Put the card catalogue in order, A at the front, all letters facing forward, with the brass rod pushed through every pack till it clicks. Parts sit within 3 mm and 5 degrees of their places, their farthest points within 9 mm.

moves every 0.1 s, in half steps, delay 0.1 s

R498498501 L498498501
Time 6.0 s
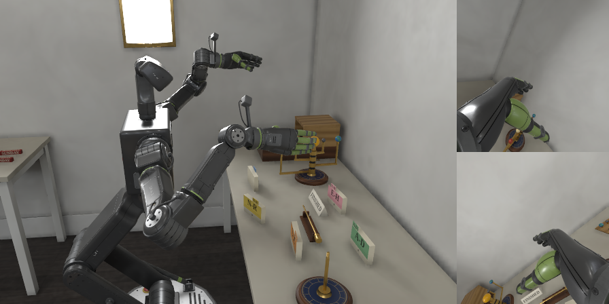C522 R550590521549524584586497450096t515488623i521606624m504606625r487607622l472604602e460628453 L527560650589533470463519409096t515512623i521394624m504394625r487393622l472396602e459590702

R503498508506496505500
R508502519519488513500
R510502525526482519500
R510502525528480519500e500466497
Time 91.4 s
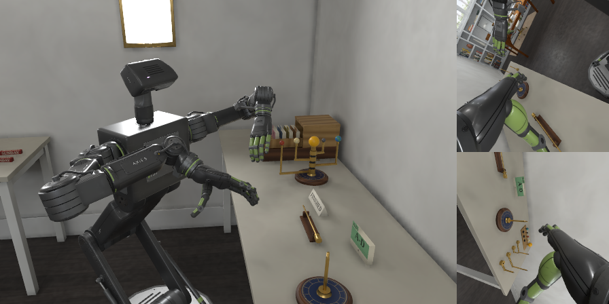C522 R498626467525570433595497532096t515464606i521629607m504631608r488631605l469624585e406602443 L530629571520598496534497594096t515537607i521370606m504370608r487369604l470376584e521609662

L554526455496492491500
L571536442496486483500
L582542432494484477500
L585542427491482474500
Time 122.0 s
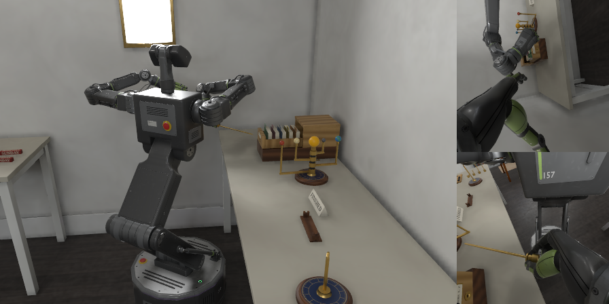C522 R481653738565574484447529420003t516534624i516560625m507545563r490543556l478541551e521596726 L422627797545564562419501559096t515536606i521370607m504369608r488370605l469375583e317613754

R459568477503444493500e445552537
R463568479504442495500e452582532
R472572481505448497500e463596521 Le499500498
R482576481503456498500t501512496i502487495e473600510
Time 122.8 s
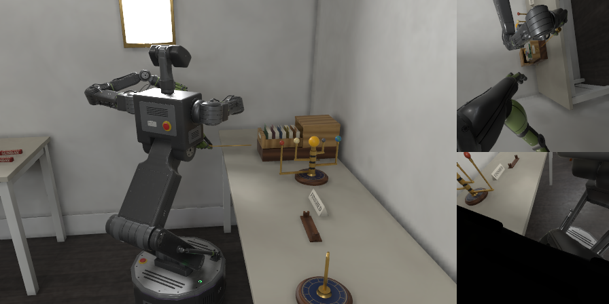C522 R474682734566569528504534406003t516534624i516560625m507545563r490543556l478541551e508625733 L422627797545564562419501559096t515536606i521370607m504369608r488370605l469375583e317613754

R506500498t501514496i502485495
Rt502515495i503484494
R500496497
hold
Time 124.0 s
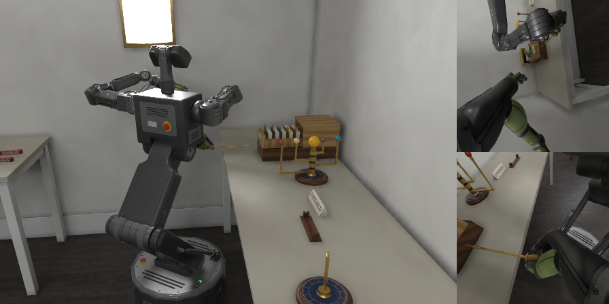C522 R475682734566569528504534406003t516534624i516560625m507545563r490543556l478541551e505611735 L422627797545564562419501559096t515536606i521370607m504369608r488370605l469375583e317613754

Re450426502
R502500499e444432498
R502496499e442438495
Re462460495
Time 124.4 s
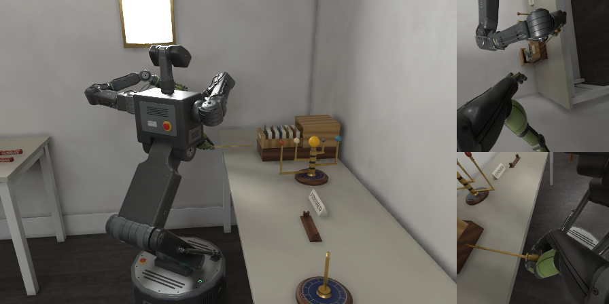C522 R475682734566569528504534406003t516534624i516560625m507545563r490543556l478541551e495595735 L422627797545564562419501559096t515536606i521370607m504369608r488370605l469375583e317613754

hold
hold
hold
R506490498
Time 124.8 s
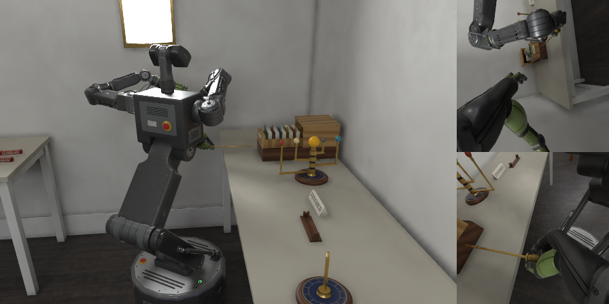C522 R475682734566570528504534406003t516534624i516560625m507545563r490543556l478541551e490589734 L422627797545564562419501559096t515536606i521370607m504369608r488370605l469375583e317613754

R512482499e519498496
R517476500e535504494
R519476499e540508494
R519476499e537506493
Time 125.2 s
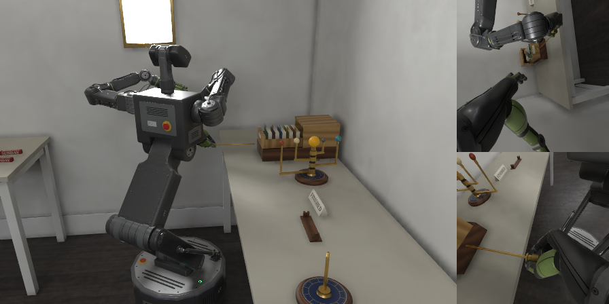C522 R478678734566570528504534406003t516534624i516560625m507545563r490543556l478541551e495589733 L422627797545564562419501559096t515536606i521370607m504369608r488370605l469375583e317613754

R517480500e528504495
R517488500e524506495
R516494498e522510497
R516496498e522512497
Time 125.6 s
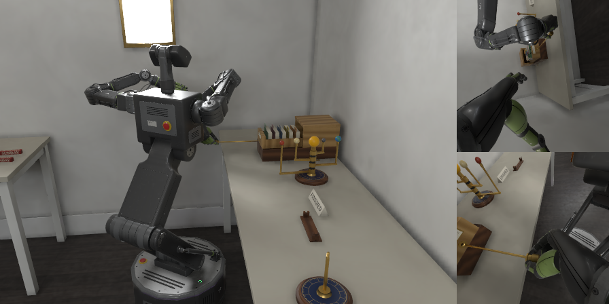C522 R482675735566570528504534406003t516534624i516560625m507545563r490543556l478541551e502590732 L422627797545564562419501559096t515536606i521370607m504369608r488370605l469375583e317613754

R516496498e522514497
R514498500e518514497
R513498498e515510497
Re509508499
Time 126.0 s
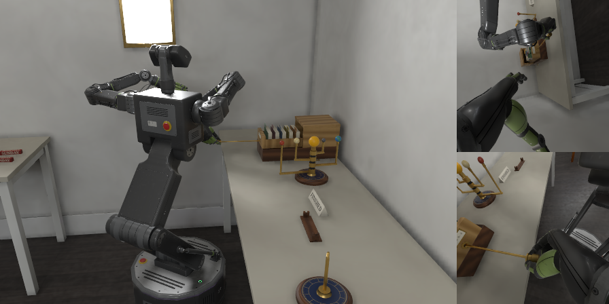C522 R485675735566570528504534406003t516534624i516560625m507545563r490543556l478541551e507593731 L422627797545564562419501559096t515536606i521370607m504369608r488370605l469375583e317613754

hold
R500500497
hold
hold
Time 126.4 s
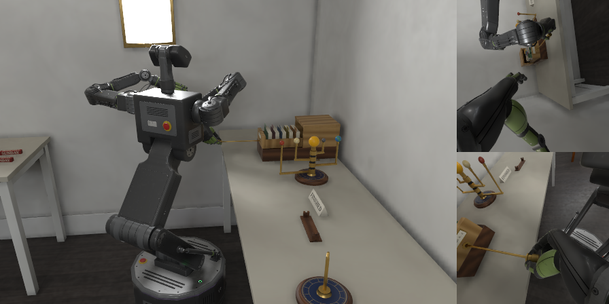C522 R485675735566570528504534406003t516534624i516560625m507545563r490543556l478541551e509594731 L422627797545564562419501559096t515536606i521370607m504369608r488370605l469375583e317613754

hold
R516500498500500497500t502522491i504476490e513514498
R532504500t503527488i505472486e531524492
R540506501500500497500t503528488i506471486e538518488
R544504500e530504486
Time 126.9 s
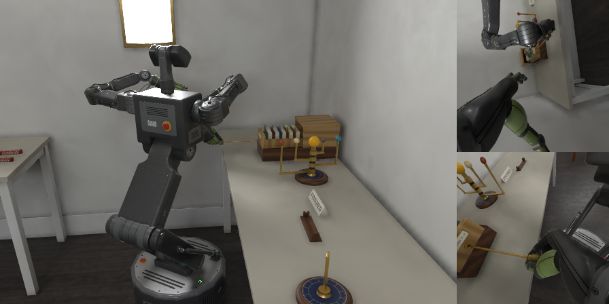C522 R489676735567569528504534406002t516535624i516560625m507545563r490543556l478541551e513597730 L422627797545564562419501559096t515536606i521370607m504369608r488370605l469375583e317613754

R552500500
R554498501
R557498501
R560498502
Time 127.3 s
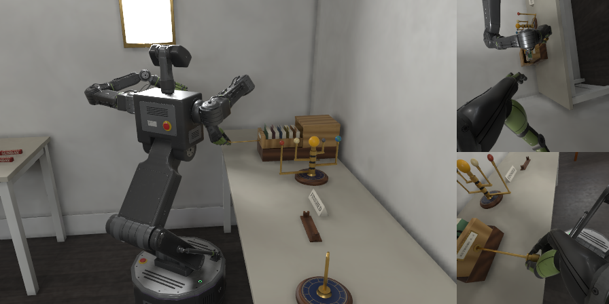C522 R500676736567568528505534406002t515535624i516560625m507545563r490543556l478541551e521596726 L422627797545564562419501559096t515536606i521370607m504369608r488370605l469375583e317613754

R560498502
R557498501
R557498501
R558496503
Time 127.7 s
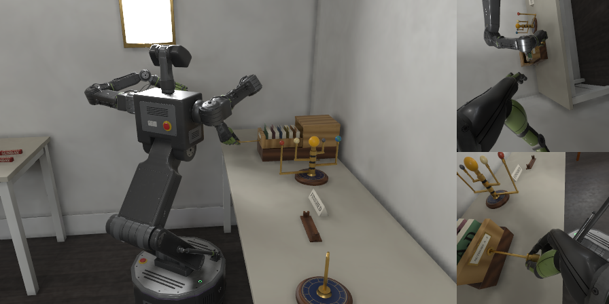C522 R512676737567568528505534406002t515535624i516560625m507545563r490543556l478541551e529595719 L423627797545564562419501559096t515536606i521370607m504369608r488370605l469375583e317613754

R560498502e525490473
R559498500
R557498501
R556500499
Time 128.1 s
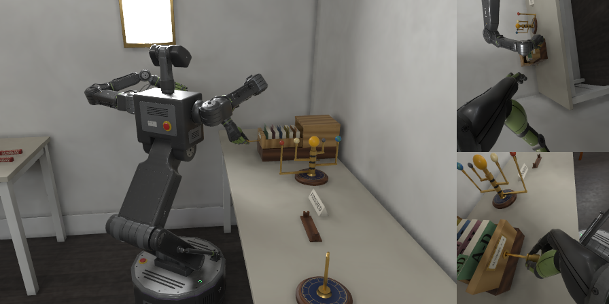C522 R525676738567568529505535406002t515535624i516559625m507545563r490543556l478541551e535593713 L422627797545564562419501559096t515536606i521370607m504369608r488370605l469375583e317613754

R546500499
R535500497
R528500497
R525500497
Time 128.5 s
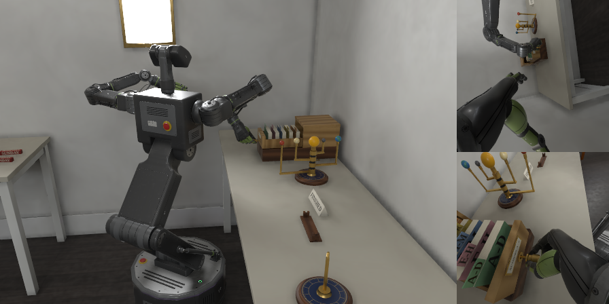C522 R535676739567568529505535406003t515534624i516559625m507545563r490543556l478541551e540593708 L422627797545564562419501559096t515536606i521370607m504369608r488370605l469375583e317613754

R524500495
R522500497
R525502497
R530502498t504530487e512510489
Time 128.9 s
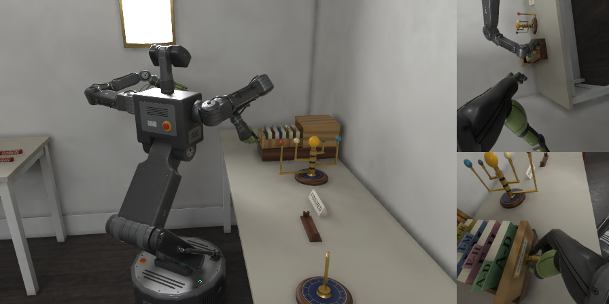C522 R538676740567568529505535406003t514534624i516558625m507545563r490543556l478541551e541593706 L422627797545564562419501558096t515536606i521370607m504369608r488370605l469375583e317613754

R530502498
hold
hold
hold
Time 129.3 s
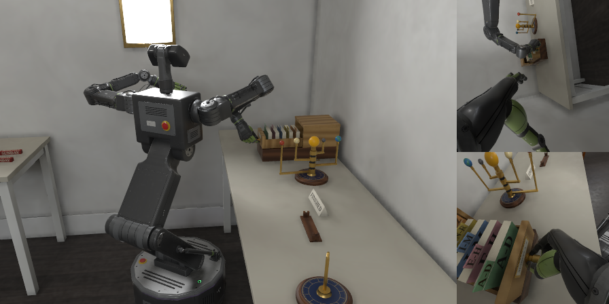C522 R538676740566569529505535406003t513534624i516558624m507545563r490543556l478541551e543594705 L421627797546564562419501558096t515536606i521370607m504369608r488370605l469375583e317613754

R518504494
R508504494
R501504494
R495502493498500497500
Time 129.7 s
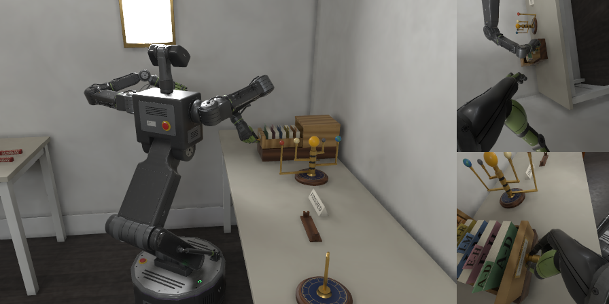C522 R538676740567568529505535406003t514533624i516558624m507545563r490543556l478541551e543594705 L422627797545564562419501559096t515536606i521370607m504369608r488370605l469375583e318613754

R494502492
hold
hold
hold
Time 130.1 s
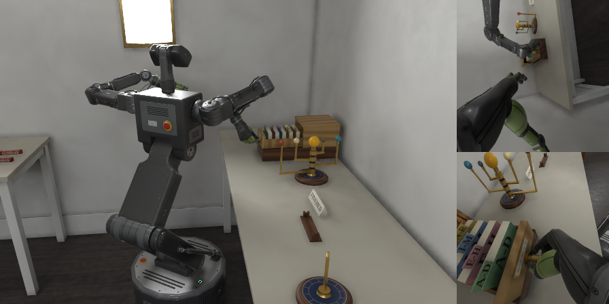C522 R538676740568568528505535406003t515533624i516558624m507545563r490543556l478541551e542594706 L423627797545564562419501559096t515536606i521370607m504369608r488370605l469375583e317613754

R500498497500500500500
hold
hold
hold
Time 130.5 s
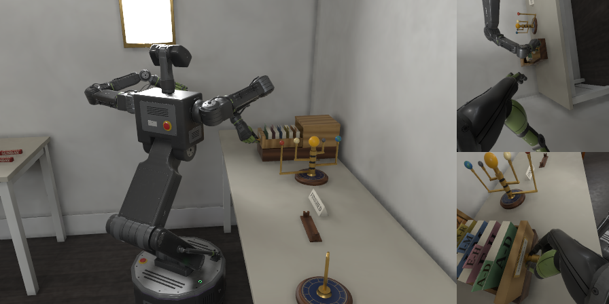C522 R538676740568568528505534406003t514534624i516558624m507545563r490543556l478541551e542594706 L422627797545564562419501559096t515536606i521370607m504369608r488370605l469375583e317613753

R500498497
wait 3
Rt503529488i505474488
R499500496t501514495i502487495
R497502495t500499500i500501500
R495502493t500498500i500502500
Rt500496500i500504500
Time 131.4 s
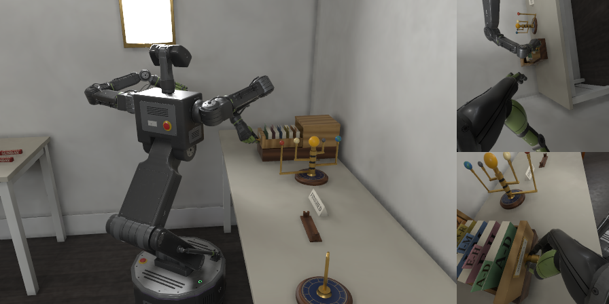C522 R538676739568567528505534406006t515531624i516559625m507545563r490543556l478541551e542594707 L422627797545564562419501559096t515536606i521370607m504369608r488370605l469375583e317613753

Rt499490499i499513500m500500502r500498502l500500502
Rt499481499i499519501m500500504r500499503l501497503
Rt499482499m500499504r500498507l501498505
Rt500492500i500508500m500499508l500499502
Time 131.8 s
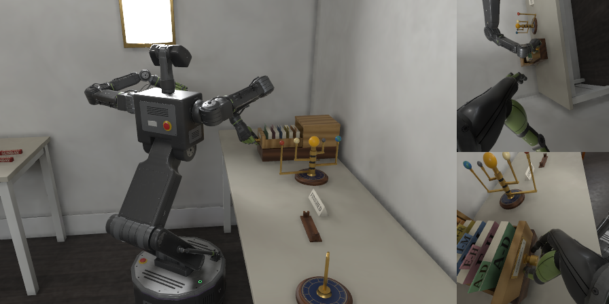C522 R537676739568568528505534406027t514517624i515575625m507544566r490542559l478540554e542595707 L422627797545564562419501559096t515536606i521370607m504369608r488370605l469375583e317613753

Rm500499507r500500504l500500502
Rt501503501m500500506r500500502l500500502
Rr500500502
hold
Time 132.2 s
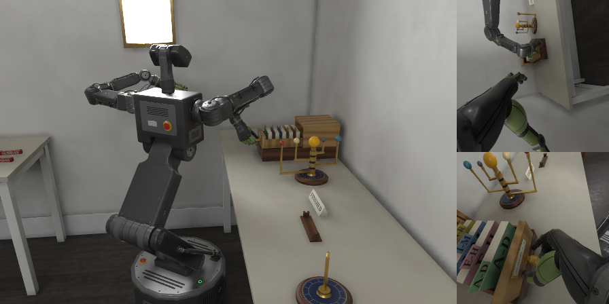C522 R537676739568568528505534406033t515513624i515579625m507543573r490541564l478539557e541595707 L422627797545564562419501559096t515536606i521370607m504369608r488370605l469375583e317613753

R497494495l501500502
R487486492r500499501
R477478489
R469472488l500500501
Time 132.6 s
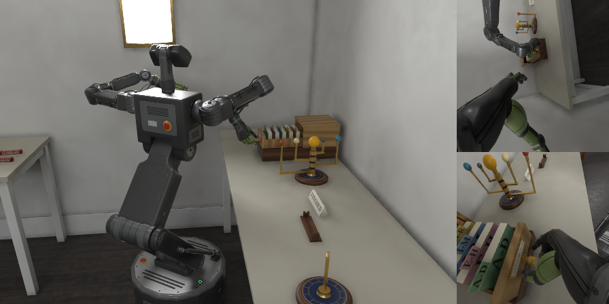C522 R535674738568568528505534406032t515514625i515579625m507544574r490540566l479539559e541594707 L422627797545564562419501559096t515536606i521370607m504369608r488370605l469375583e317613753

R459470487
R446472489
R434474490
R427474491
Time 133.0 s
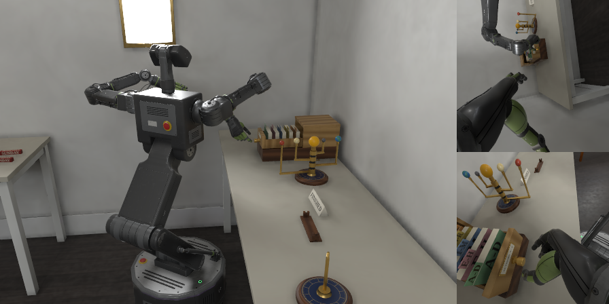C522 R525668736568568528505534406032t515514625i515579625m507544574r490540566l478539560e538591709 L422627797545564562419501559096t515536606i521370607m504369608r488370605l469375583e317613753

R425476492e459488536
R428478492e457486536
R440482491e464490528
R455486492e471492521
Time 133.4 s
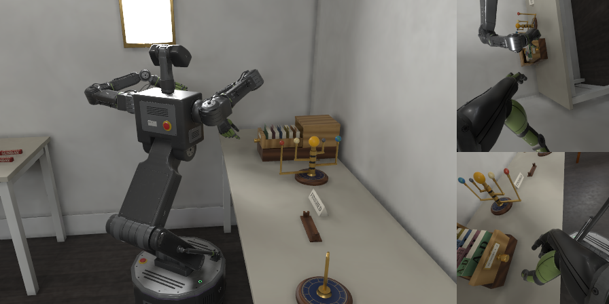C522 R509663735568568528505534406032t515514625i515579625m507544574r490540566l478539560e530588716 L422627797545564562419501559096t515536606i521370607m504369608r488370605l469375583e317612754

R472490495
R488494496
hold
hold
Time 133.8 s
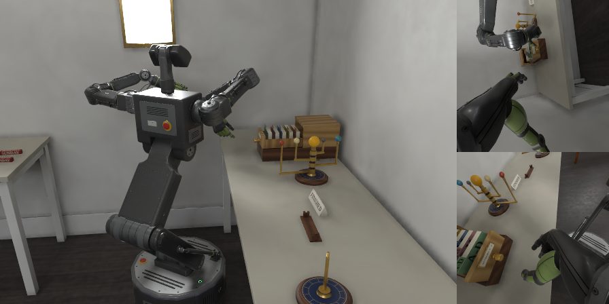C522 R503662734568568528505534406032t515514625i515579625m507544574r490540566l478539560e525587719 L422627797545564562419501559096t515536606i521370607m504369608r488370605l469375583e317613754

hold
hold
hold
hold
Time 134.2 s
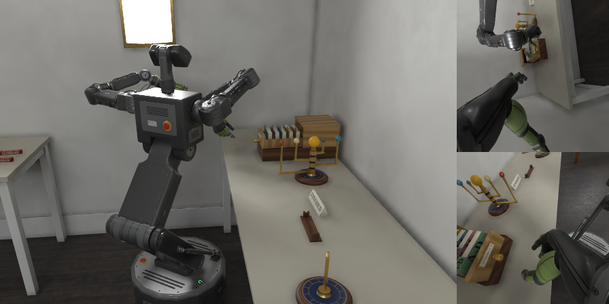C522 R503662734568568528505534406032t515514625i515579625m507544574r490540566l478539560e525587719 L422627797545564562419501559096t515536606i521370607m504369608r488370605l469375583e317613754

hold
hold
hold
hold
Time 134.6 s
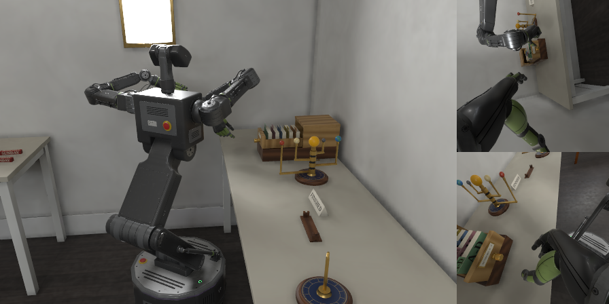C522 R503662734568568528505534406032t515514625i515579625m507544574r490540566l478539560e525587719 L422627797545564562419501559096t515536606i521370607m504369608r488370605l469375583e317613754

done
